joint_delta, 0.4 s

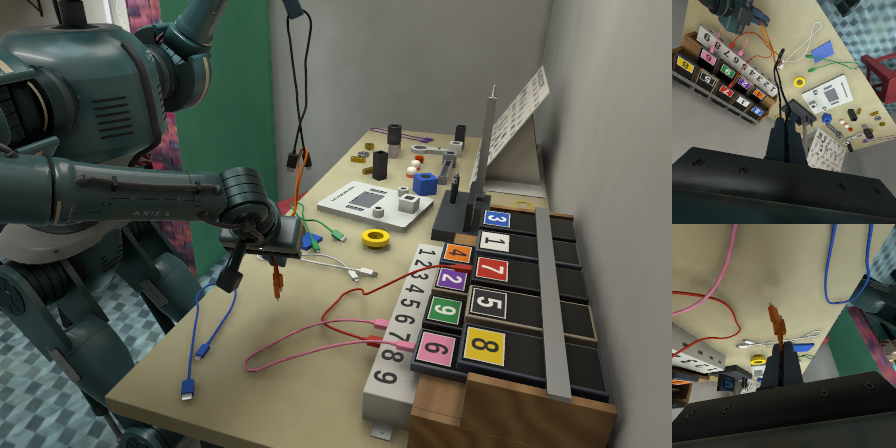R joints 97 49 -111 104 127 -50 118, 435 -101 101, -9 63 -77, -99 -14 0, 3. L joints 144 6 -100 73 -61 104 -87, 424 17 460, 33 19 -92, -51 86 -1, 2. Torso joints 348. Base. Camera 735 -716 503, -28 85 -45, 95 32 1

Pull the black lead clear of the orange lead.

R515498479500463472509497 L522539507513492528475498 B500500500
